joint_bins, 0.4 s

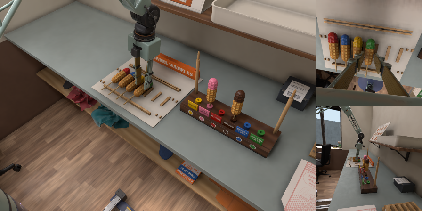R joints -4 52 94 8 42 -3, 827 81 851, -13 8 -99, 0 -100 -8, 41. Torso joints 154. Camera 252 -576 1622, 48 47 -74, 65 -76 -7

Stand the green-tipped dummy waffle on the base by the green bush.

127 133 127 129 124 128 60 128
